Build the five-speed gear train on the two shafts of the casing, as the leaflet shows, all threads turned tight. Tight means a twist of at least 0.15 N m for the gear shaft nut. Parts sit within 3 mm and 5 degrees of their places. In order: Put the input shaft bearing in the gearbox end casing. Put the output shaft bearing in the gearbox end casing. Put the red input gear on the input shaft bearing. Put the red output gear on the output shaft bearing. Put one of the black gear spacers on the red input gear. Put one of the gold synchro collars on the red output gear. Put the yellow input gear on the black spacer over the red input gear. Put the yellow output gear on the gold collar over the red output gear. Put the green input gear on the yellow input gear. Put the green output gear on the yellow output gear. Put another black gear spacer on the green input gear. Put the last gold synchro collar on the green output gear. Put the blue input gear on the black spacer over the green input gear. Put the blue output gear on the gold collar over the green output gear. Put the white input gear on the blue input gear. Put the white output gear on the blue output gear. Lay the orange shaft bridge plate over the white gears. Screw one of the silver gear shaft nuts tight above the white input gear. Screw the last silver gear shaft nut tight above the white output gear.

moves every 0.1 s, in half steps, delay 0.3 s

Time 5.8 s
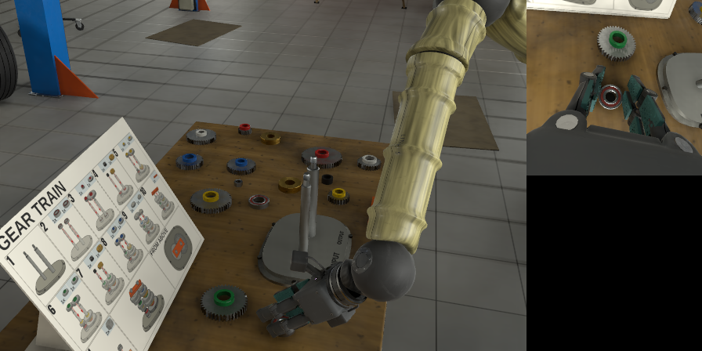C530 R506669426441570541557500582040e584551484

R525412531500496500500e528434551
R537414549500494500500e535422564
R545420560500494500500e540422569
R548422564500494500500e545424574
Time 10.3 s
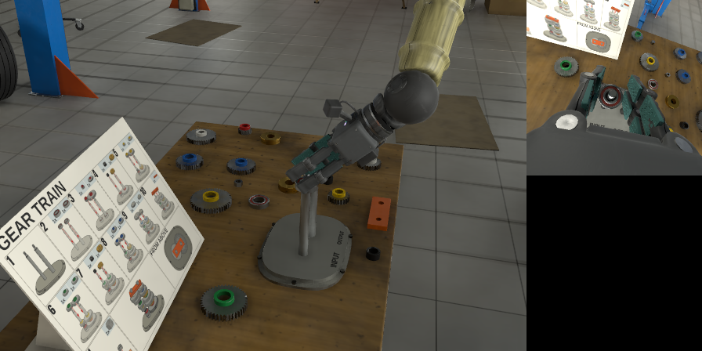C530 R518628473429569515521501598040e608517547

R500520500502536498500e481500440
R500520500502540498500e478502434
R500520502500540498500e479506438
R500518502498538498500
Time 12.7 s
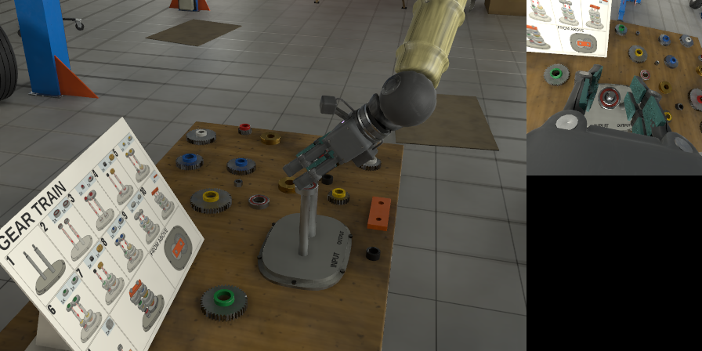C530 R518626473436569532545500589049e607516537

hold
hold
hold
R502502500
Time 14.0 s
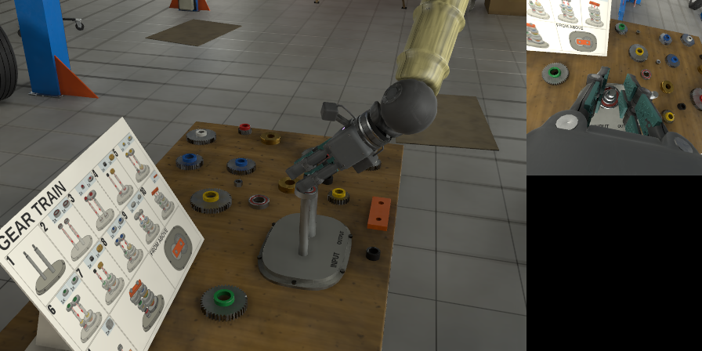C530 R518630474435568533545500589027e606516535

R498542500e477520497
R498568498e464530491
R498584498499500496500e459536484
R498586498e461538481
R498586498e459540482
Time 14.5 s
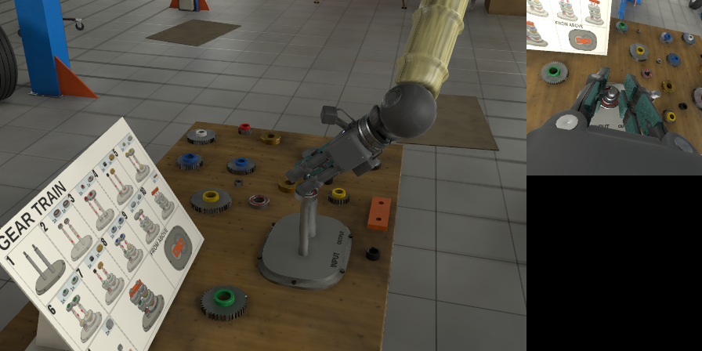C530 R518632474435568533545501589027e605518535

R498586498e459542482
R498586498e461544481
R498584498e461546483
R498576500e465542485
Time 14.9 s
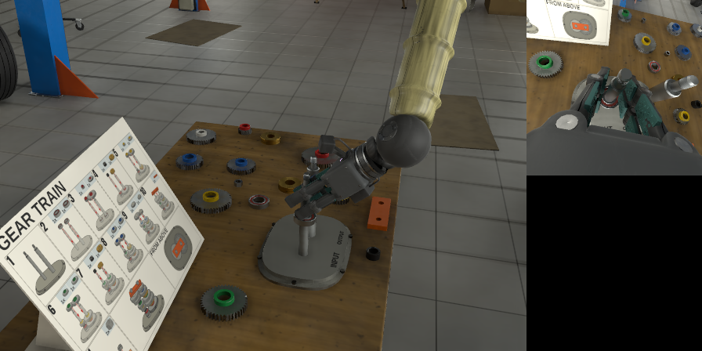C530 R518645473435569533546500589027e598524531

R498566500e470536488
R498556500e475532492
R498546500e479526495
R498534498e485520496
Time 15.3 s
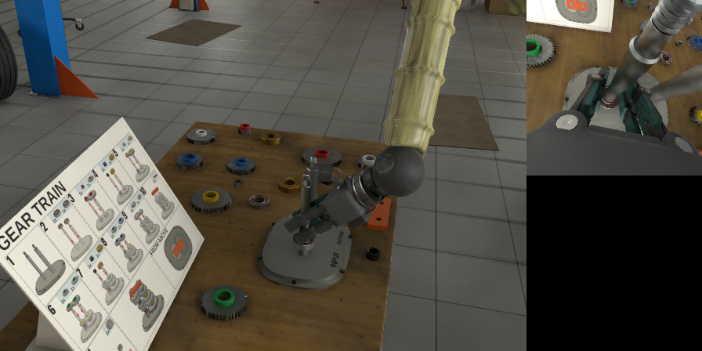C530 R518659473435569533546500589028e592531527

hold
hold
hold
R498532500497500496538
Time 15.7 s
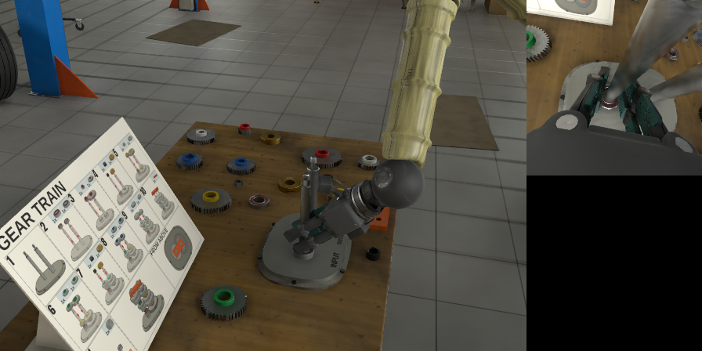C530 R518663473435568533546500589027e589533525

hold
hold
hold
hold
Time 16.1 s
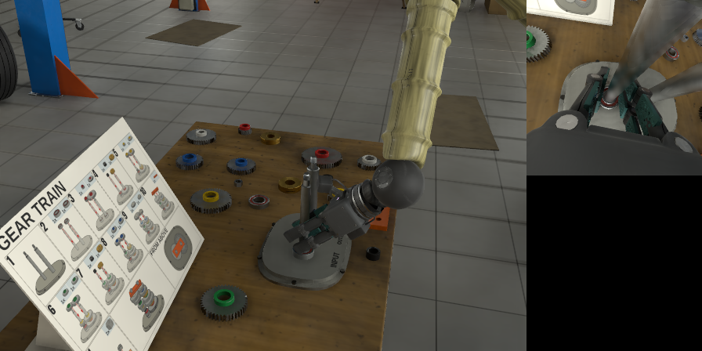C530 R518663473435568533546500589032e589534526

R500502498
R509492495
R526472486
R548450483e531460504
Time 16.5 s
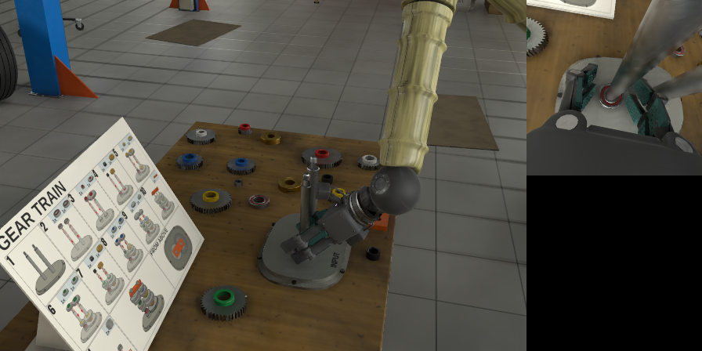C530 R518667473436569533546500589064e588535525

R569438490500498500500e542448512
R573450518500496500500e547448532
R566470553500492500500e543460558
R556488581500488500500e540472583
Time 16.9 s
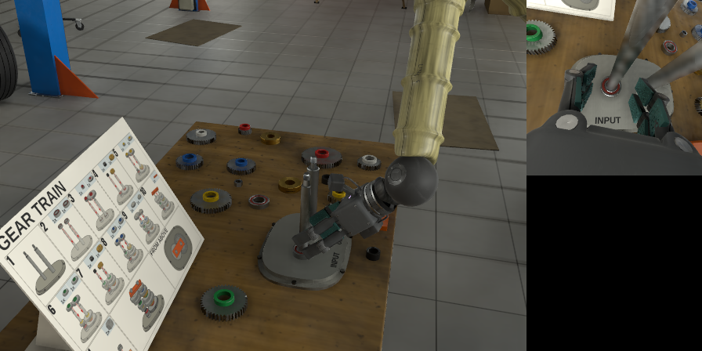C530 R526660471436569532545500589066e592531525

R544496595500488500500e538480596
R527500599502488500500e535488602
R509500602502486498500e536498608
R484502599500484498500e536506608
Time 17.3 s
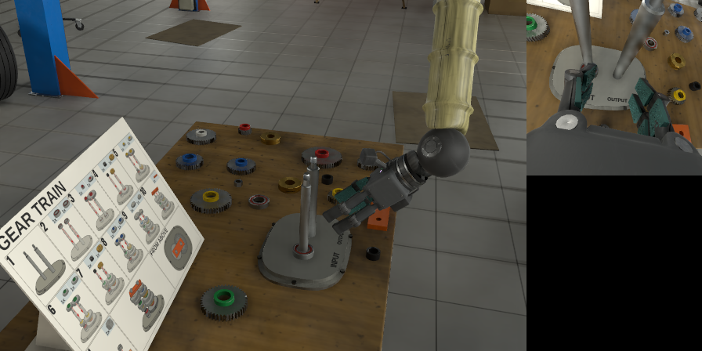C530 R539654483433569527539501592066e601521537

R459506591500484500500e530516599
R436506578500486500500e520524580
R420506562502486500500e509526559
R410504551502488502500
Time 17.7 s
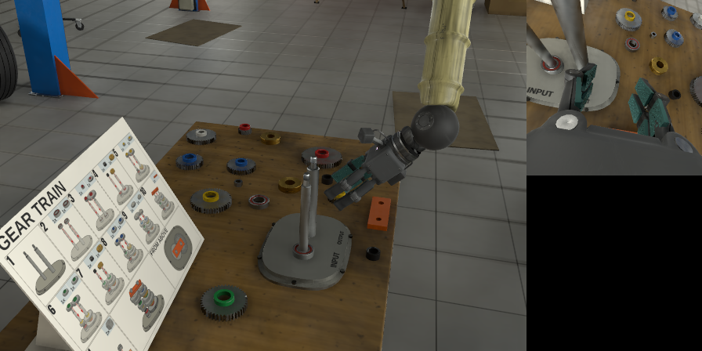C530 R539654505431570520528501596066e609521560

R405506542500490502500
R402506534500490500500
R402506532500488500500e479526507
R409504529500490502500e477526507
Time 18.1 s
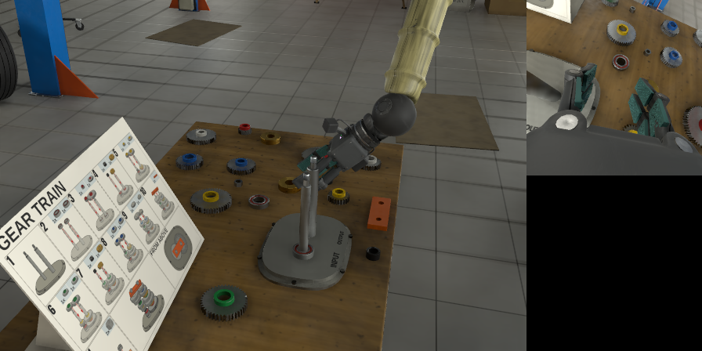C530 R521655518429570513518500598066e611526574

R423504525500492502500e478522503
R447502514
R476500503500498500500
hold
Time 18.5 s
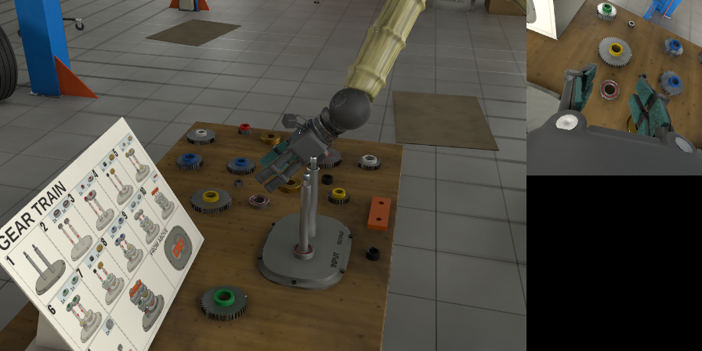C530 R501657525429570508511500599066e607531575

R502498498
hold
hold
hold
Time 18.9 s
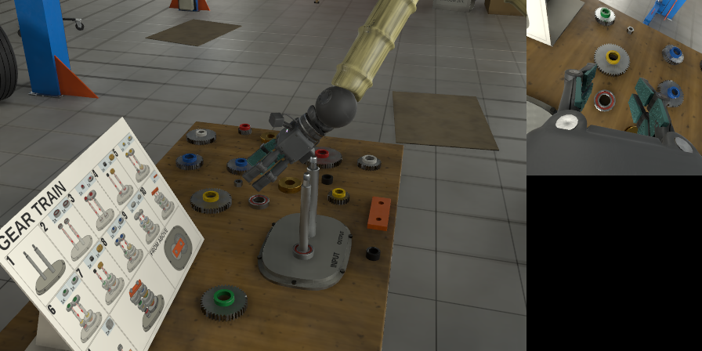C530 R497657526429570507509500600066e605532574

R501500496
hold
R500500498
hold
hold
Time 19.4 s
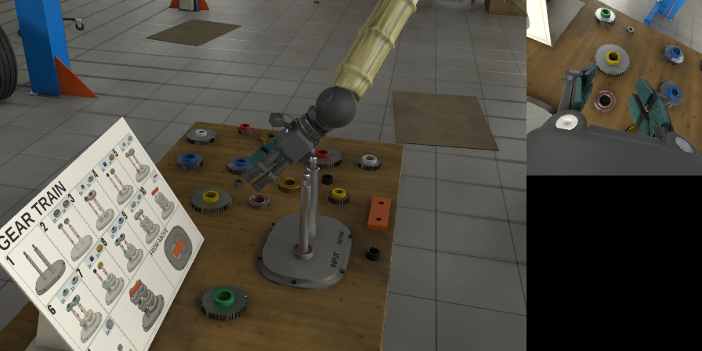C530 R497657526429570507509500600066e605532574

R500518498
R499536496
R499544496
R500540498
R502534498
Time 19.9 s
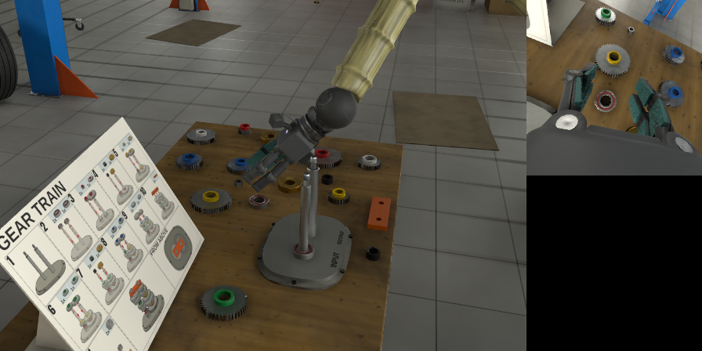C530 R496658526429570507509500600066e604533574

R500528498
R500518500
hold
hold
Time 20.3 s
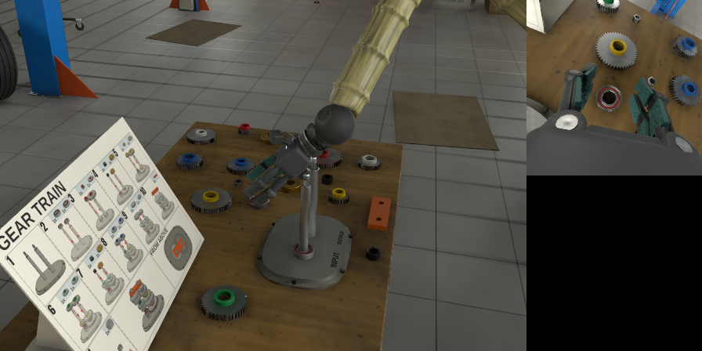C530 R496667525429570507509500600066e600540576

hold
hold
hold
hold
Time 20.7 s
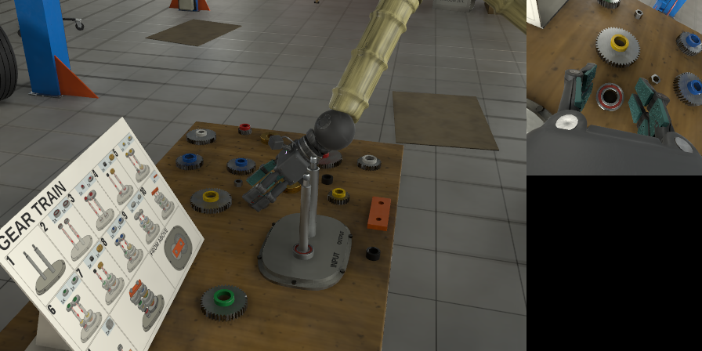C530 R496670525429570507509500600066e598541576

R500500502
hold
hold
hold
R502498498500500500469
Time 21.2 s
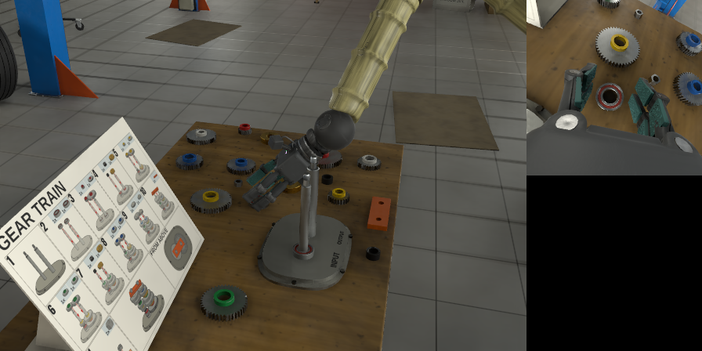C530 R496670526429570507509500600066e599541576

hold
R500500500
hold
hold
hold
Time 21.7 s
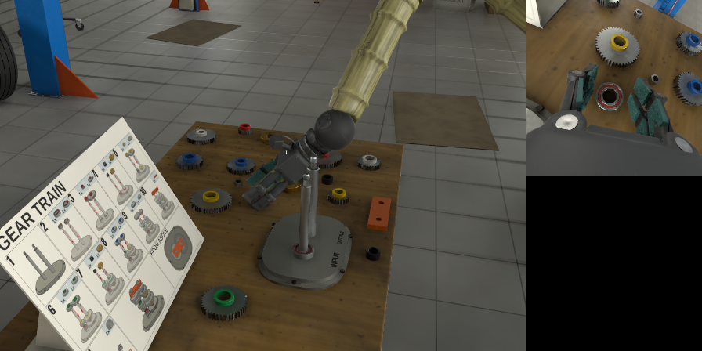C530 R497670525429570507509500600052e599541576

R500496500
R500468498e516480502
R503434493e533456493
R514406482e547430475
R522396469500498500500e551418460
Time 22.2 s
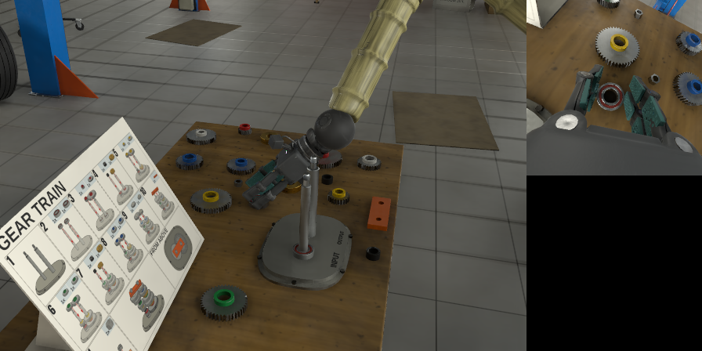C530 R496669526429570507509500600047e599541577

R526396458
R532398453
R535402448e561426449
R535402446500498500500e564430450
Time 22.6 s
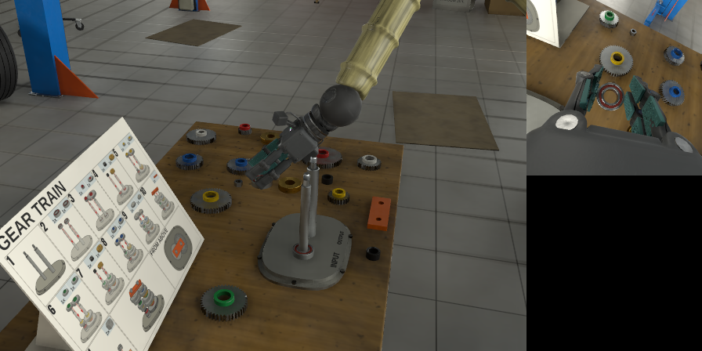C530 R499652522428570506509500600047e608529573

R540408444e563434448
R545416437500498500500e562442451
R552432428500498500500e556452452
R558452423500498500500e544462453
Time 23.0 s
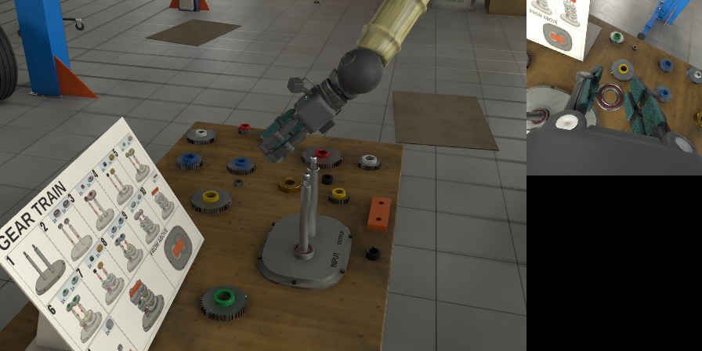C530 R506631512428570505508500600047e621512562

R554484429500498500500e523476460
R544512443e504490469
R523516466500498500500
R508508489
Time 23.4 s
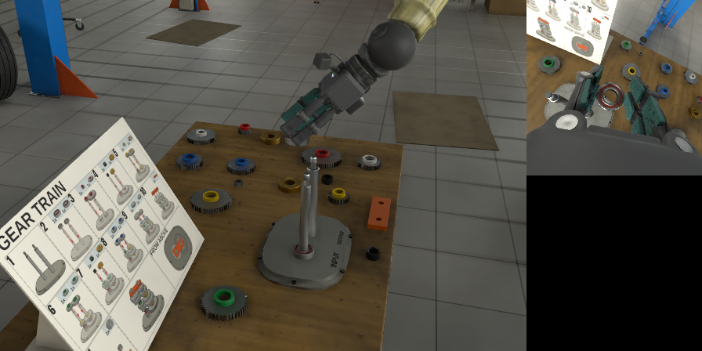C530 R517616497428569505507500600047e633501552

hold
hold
R498516500
R498532500
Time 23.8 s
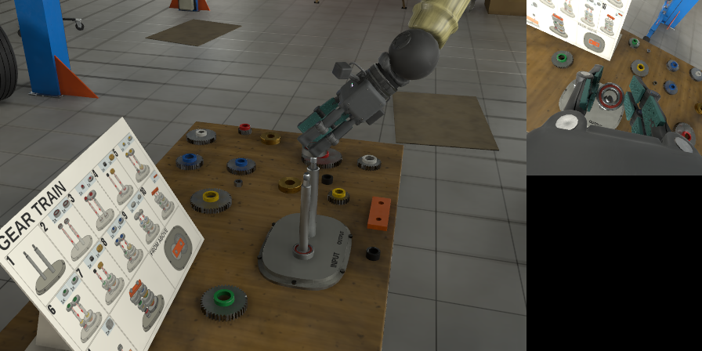C530 R523618490428569504506500600047e633500547

R498540500
R500536500
R502530500e475518508
R502524500
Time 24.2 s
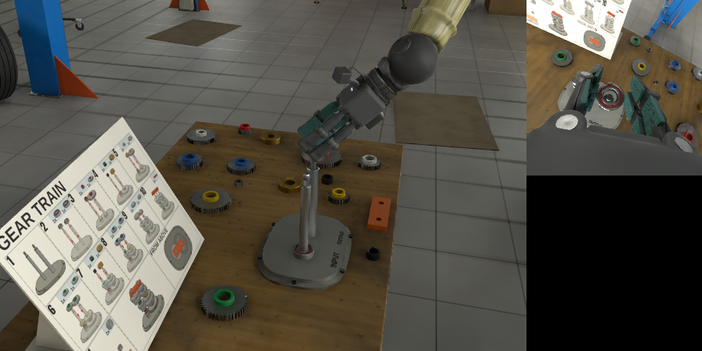C530 R523622490428569504506500600047e631501547

R502514500
R502512500
hold
hold
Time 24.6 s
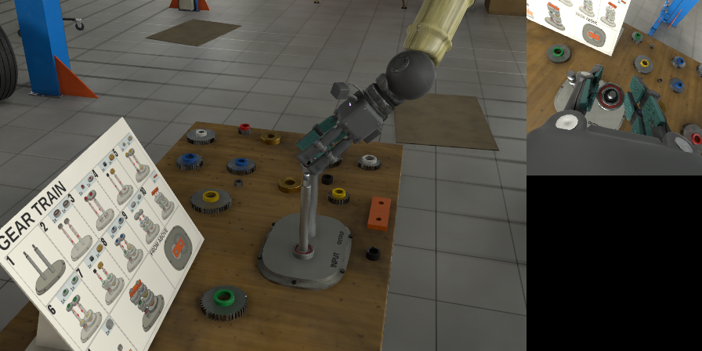C530 R523628490428569504506500600047e626504548

R500512500500516498500
R500514502500532498500
R498514500500538498500
R500514500500540498500e481502436
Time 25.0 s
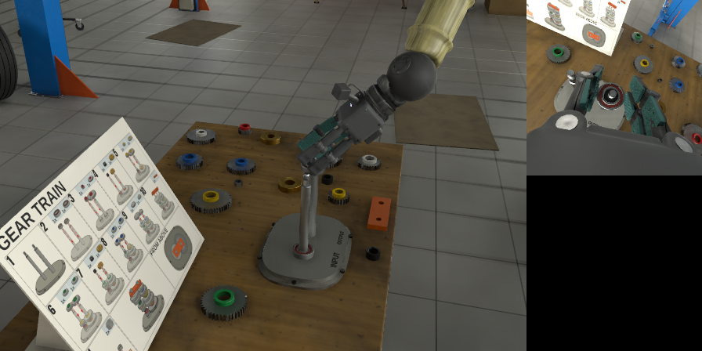C530 R523628490427569504506500600047e626504548

R500514502498540498500
R500516500498536498500
R500516500500508498500
R498516498500478498500
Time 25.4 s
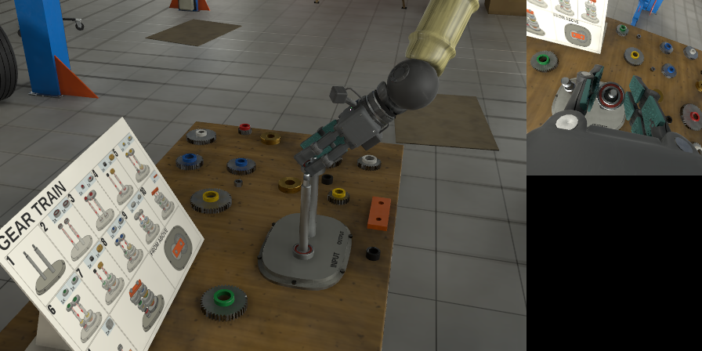C530 R523628490431569522531500595046e623503535

R498516500498464498500e500506557
R498516500500460498500e500510567
R498516500500460498500e500512569
R498516500500462498500e497514565
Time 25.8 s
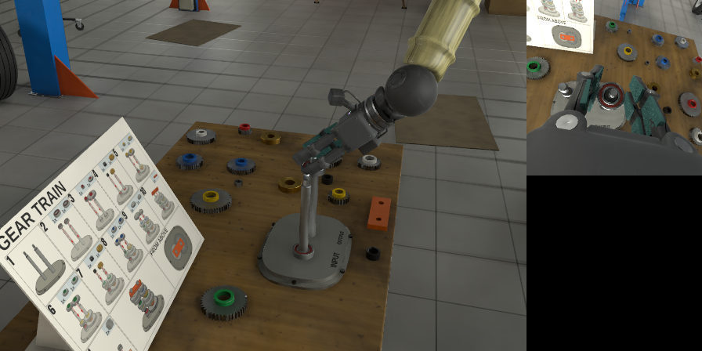C530 R523629490432569527537500593046e623503532

R498514500500476498500e494512543
R500514500e494508517
Re494506501
R500514498502498498500
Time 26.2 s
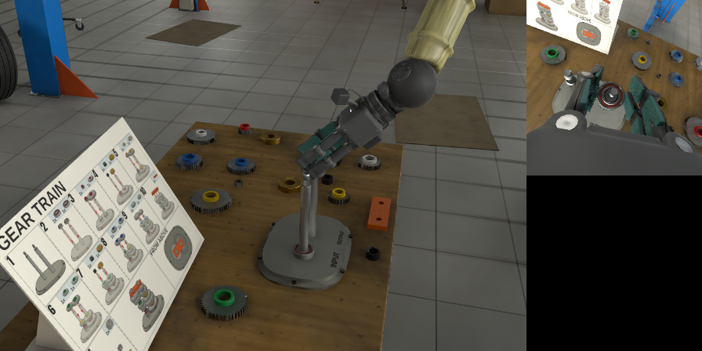C530 R523630490428569507510501600046e624505545

hold
hold
R498514500500500498510
R498514500500500498509
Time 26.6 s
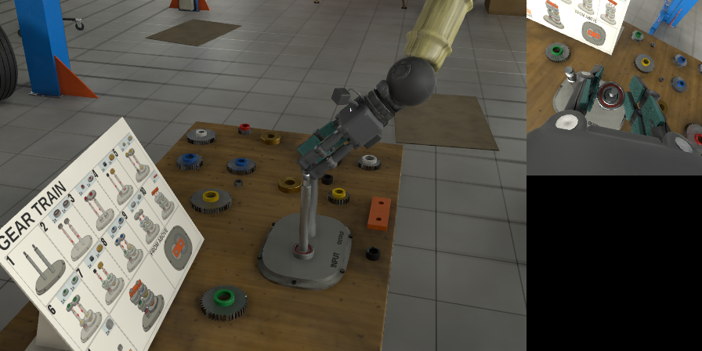C530 R523630490427569504506500600046e624505547

hold
hold
R502492500
R500478500
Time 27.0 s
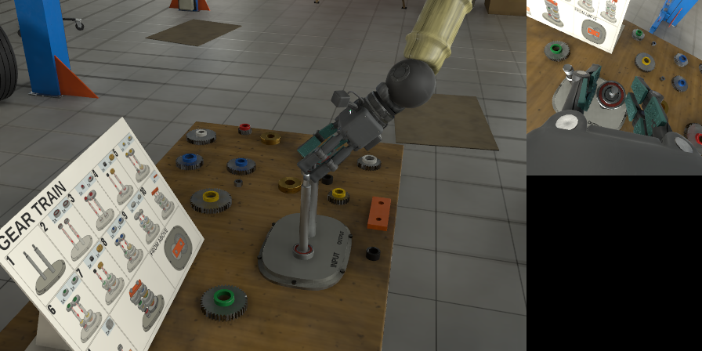C530 R523632490428569504506500600055e623506547

R498464500
R500470500
hold
hold
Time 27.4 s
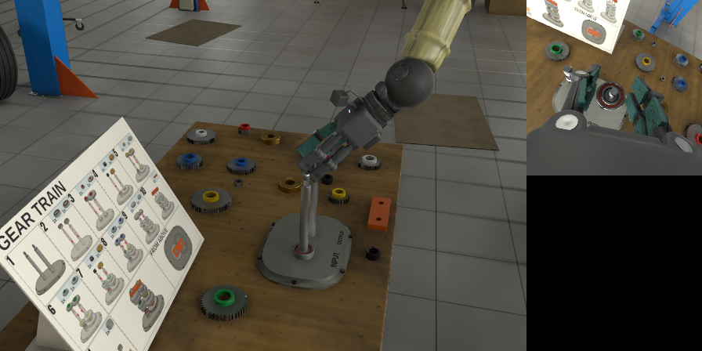C530 R522630490428569504506500600055e624505547

hold
R502500500500500500478
hold
hold
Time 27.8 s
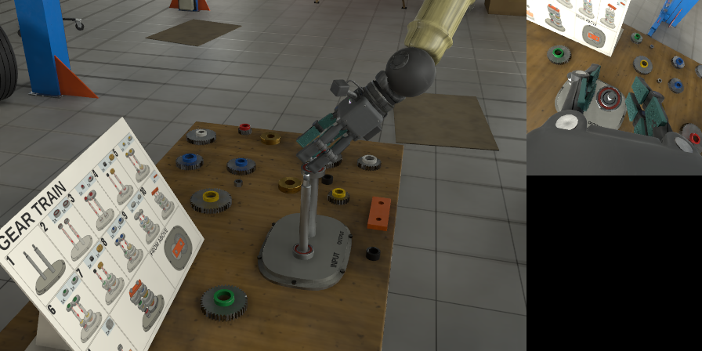C530 R522626490428569504506500600055e627503546

hold
hold
R500502500
R500508500
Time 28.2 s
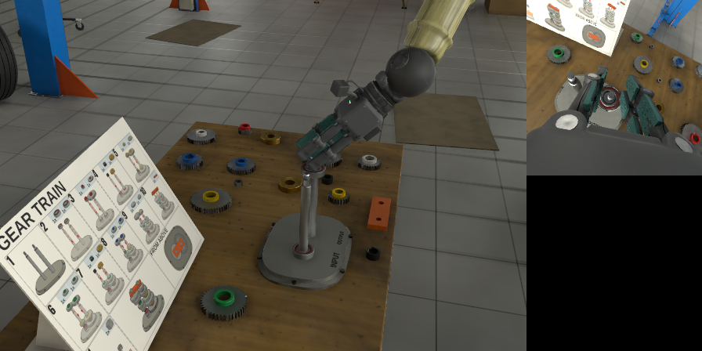C530 R522627490428569504506500600033e627503546

R500518500
R502524500
R502534500e475518510
R500540500e473522510
R500534500e478516503
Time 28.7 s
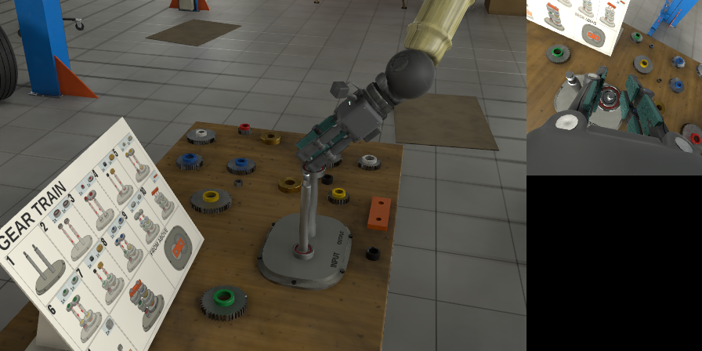C530 R522627490428569504506500600033e627503546

hold
hold
hold
R500542498
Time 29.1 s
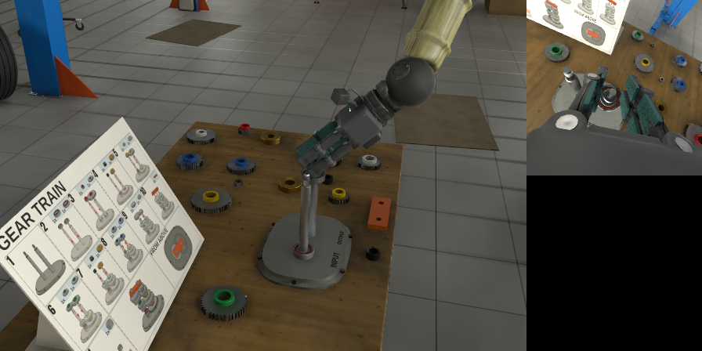C530 R523631490427568504506500600033e624506548

R500568498
R498584500
R498586500e439550511
R500586500e437554511
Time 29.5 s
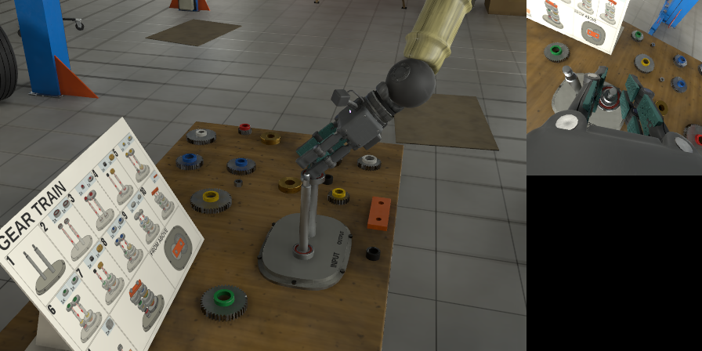C530 R523632490427568504506500600033e622506548

R500586500e441554509
R500586500e440554505
R500586500e442556502
R500576500e450550503
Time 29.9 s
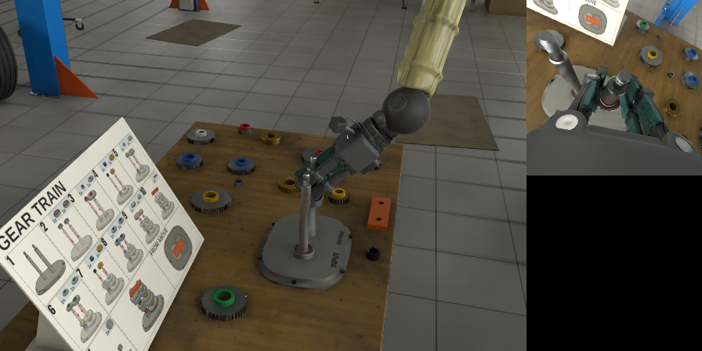C530 R522646490427568504506500600034e612515550

R500566500e460544502
R502556500e468536501
R502548500e471530498
R502538500e480520499
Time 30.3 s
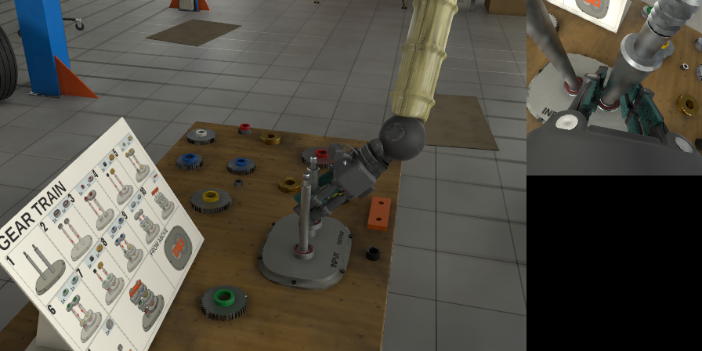C530 R522659490427568504506500600034e602524551

R496502499500500500500
R496502499
hold
hold
